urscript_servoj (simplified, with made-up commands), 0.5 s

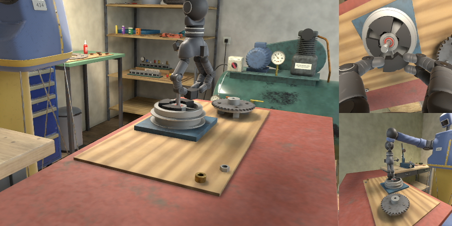R joints 108 34 -118 93 -72 14 89, 838 -232 130, 0 0 -100, 53 85 0, 43, tips 0 -36 160, 15 27 160, -15 32 159. Torso joints 717. Camera 1045 -1259 374, -25 92 -29, 96 27 3
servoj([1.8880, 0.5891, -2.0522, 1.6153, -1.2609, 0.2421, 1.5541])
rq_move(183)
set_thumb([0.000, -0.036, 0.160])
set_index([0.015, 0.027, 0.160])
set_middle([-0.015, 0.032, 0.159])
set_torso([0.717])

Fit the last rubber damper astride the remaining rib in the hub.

servoj([1.8716, 0.5912, -2.0516, 1.6163, -1.2497, 0.2246, 1.5625])
rq_move(208)
set_thumb([0.000, -0.032, 0.159])
set_index([0.015, 0.021, 0.157])
set_middle([-0.015, 0.030, 0.159])
